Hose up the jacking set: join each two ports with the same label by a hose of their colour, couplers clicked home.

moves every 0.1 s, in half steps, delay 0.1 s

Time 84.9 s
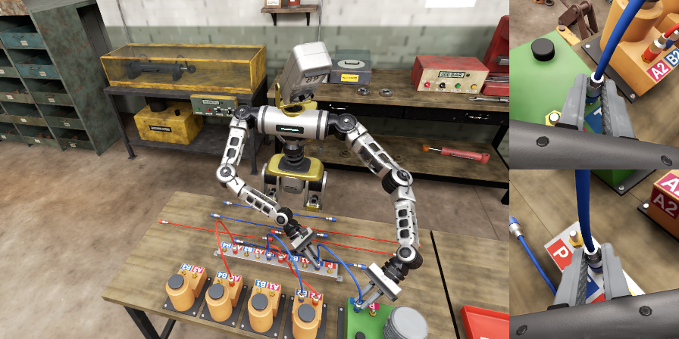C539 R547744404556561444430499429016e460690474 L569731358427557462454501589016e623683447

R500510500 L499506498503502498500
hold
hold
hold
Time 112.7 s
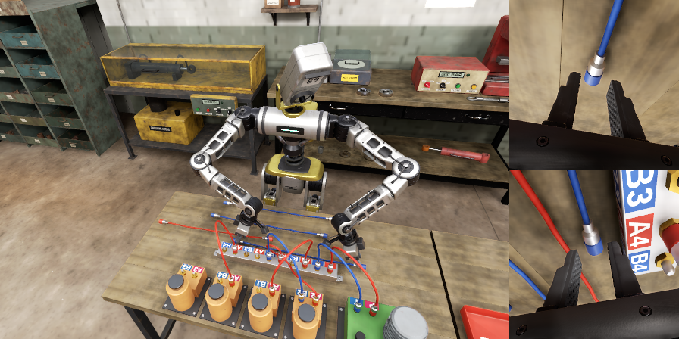C539 R468754445458590512473500404029e440682480 L588754410540591489527500596029e622669442

R500530500503500519500 L503532501499502498500
R499522503 L500520500
R500512500501500502471 L498512501499500498471
R500506500
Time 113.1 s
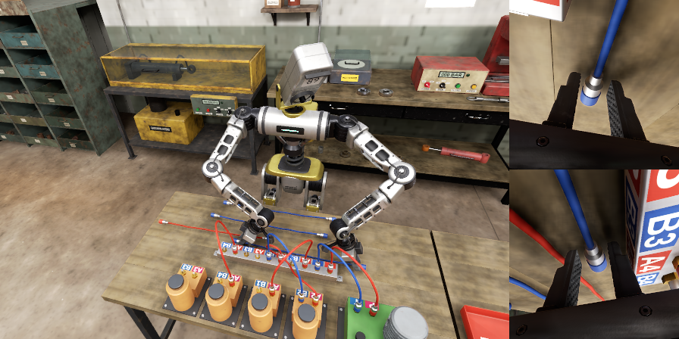C539 R468760445447583515473500404029e446685478 L588760410541590488528500596029e621671442

L500502500
hold
hold
hold
R503474501497508488500 L493488500503492512500
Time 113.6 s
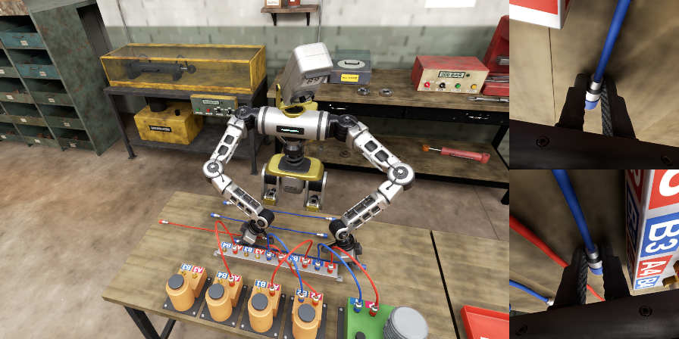C539 R468760445446583515473500404016e446685478 L588761410542590488528500596016e620672442

R504442499492516474500 L483476504507484524500
R507412496487522466500 L474464505506476534500
R508398497483528461500 L468460507506472542500e542476523
R508390494479530458500 L462458508505468547500
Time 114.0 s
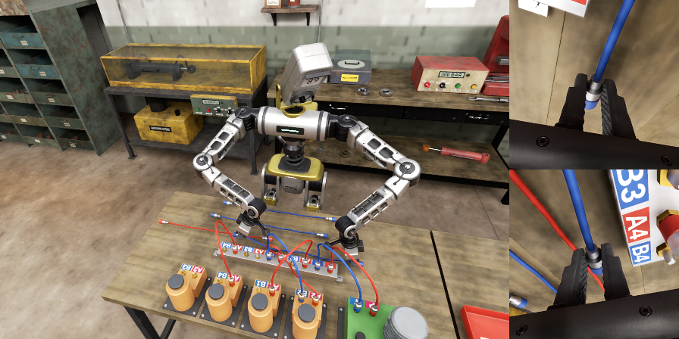C539 R470744445470595513458499409016e432677484 L583754411520598497512500599016e628668446

R507388493478530460500 L458456509503466551500
R507390493476530461500e442458553 L455460508500466553500
R506392491473530460500 L453464510497466553500
R506398479469532461500 L447470511493466550500
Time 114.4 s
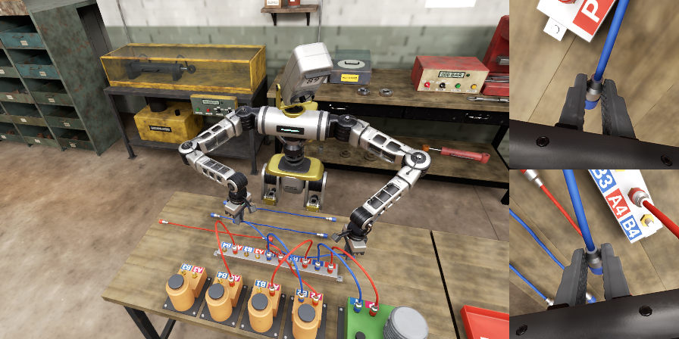C539 R471719443502600498438499421016e419668495 L573745413481598497486500599016e638665454

R508406466464532461500 L443476512490466550500
R516428441461532463500 L439480510486466548500
R521452421461532466500 L441486508484468544500
R523474415465528473500 L443490509483470540500
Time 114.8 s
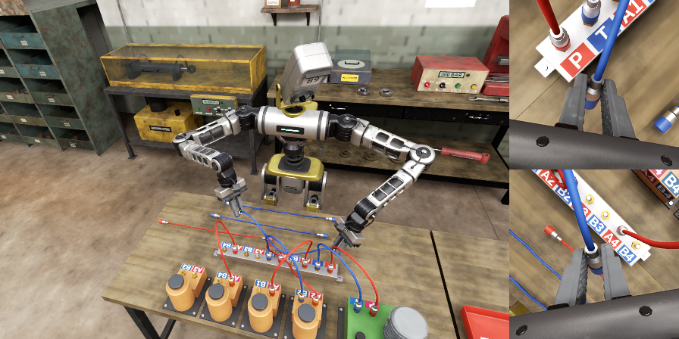C539 R475703431525591467421500439016e414667503 L561741416451585479461501592016e645667462

R521488421468524478500 L446492510485472534500
R522496425471522481500 L447492511486474529500
R522502425471520486500 L447494511485476524500e494558513
R522506425472520487500 L451494509484474523500
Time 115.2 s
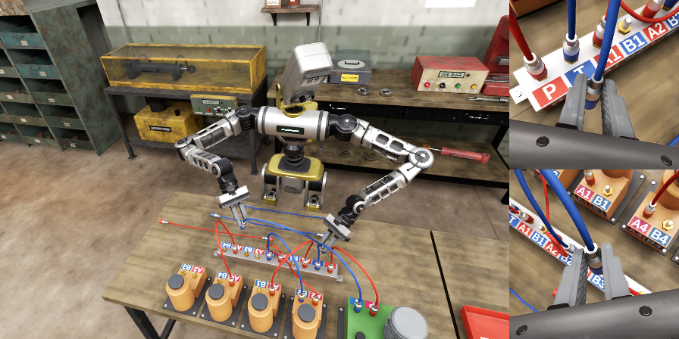C539 R479701414530577444412500453016e417672500 L549739418440569460445500583016e645674464

R522516425472520487500 L448496508483470521500
R524536417471520488500 L433494508480464523500
R524560414472520490500 L424494505478456522500
R521588431479514494500e548562478 L428494490480450516500
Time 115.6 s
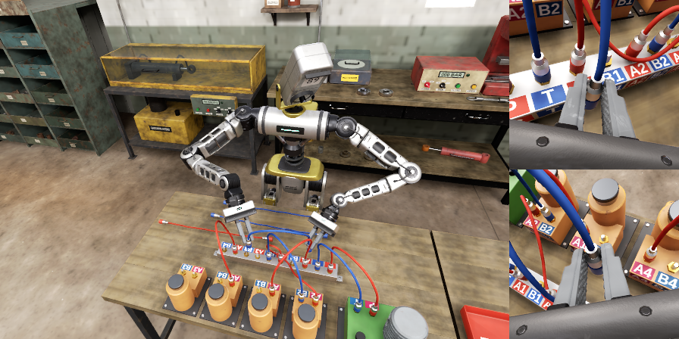C539 R484706399527563427406501465016e422679496 L537738420442554439428500569016e640689466

R518602447487508499500e547556483 L438494476482448512500
R518600444 L451496466487452506500
R520582441498500501500 L464496461492460503500
R518550447498500501500 L478498464496470501500
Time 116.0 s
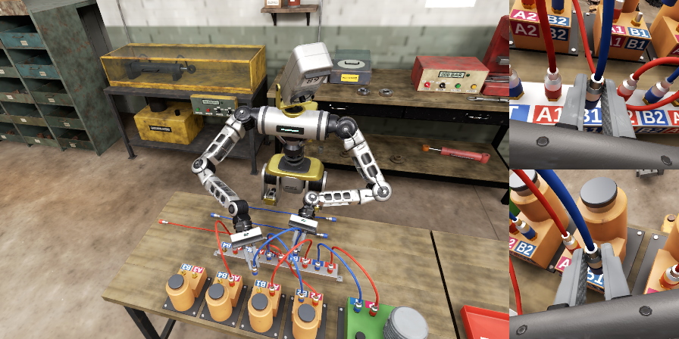C539 R488727384525556421404501470016e436692489 L524737413468542415406500535016e613715468

R512522461 L489498473497480499500
R508506480
R504502495 L499500496500498500500
L498500501
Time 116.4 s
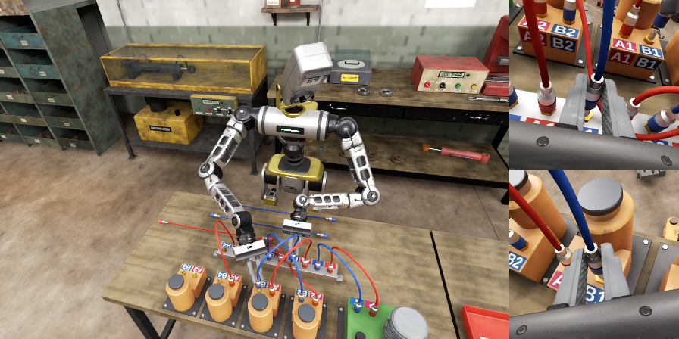C539 R490730379525555420404500471016e441692485 L523737409476541412403500526016e607717468

hold
hold
hold
hold
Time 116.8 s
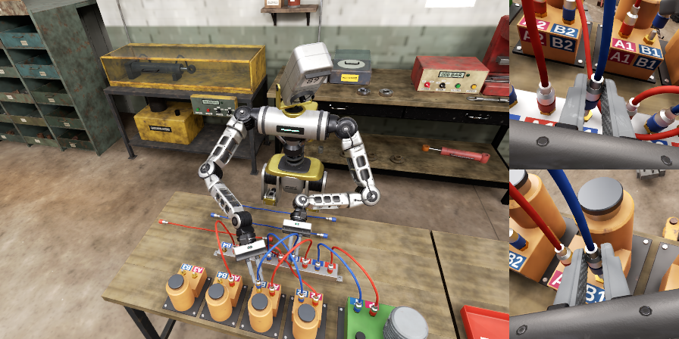C539 R490730379524555420404500471016e441692485 L522737409476541412403500526016e607717468

hold
R500510500497500499500 L500508500504500499500
R501518502 L502516499508500497500
R501518502 L500516500
R500512500 L500514500
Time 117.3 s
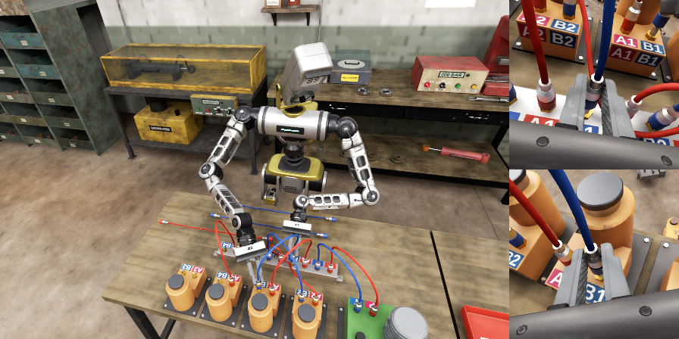C539 R490733379525554420404500471016e442694486 L523739409477544413403500526016e607718468

R500514500 L501514502
R500514500 L501514502
R500510500 L500510500
R500502500
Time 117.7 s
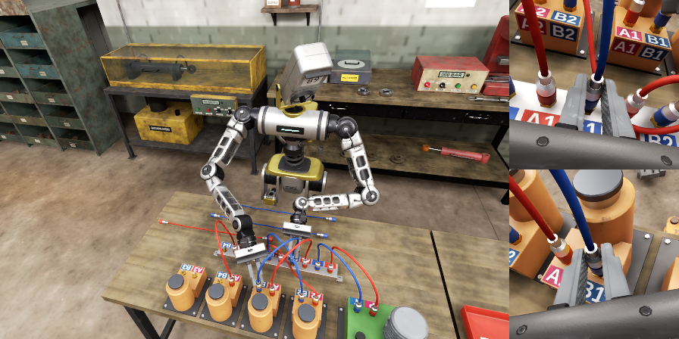C539 R490736379525554420404500471016e443695486 L523742409477544413403500526016e607718469

hold
hold
R500518500502500499500 L501518502504500499500
R499536503503500501500 L501536502506500498500e498500501
R498550504507500503500 L501548504508500497500e498502501
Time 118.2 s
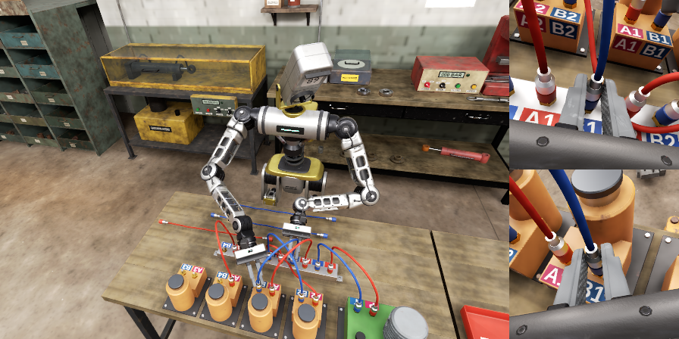C539 R490736379525554419404500471016e443696486 L523743409477544413403500526016e606718469

R499564506514500503500 L502562506512500497500
R498568504 L503566505
R498566504 L502562503
R498544501511502502500 L500540500516502494500
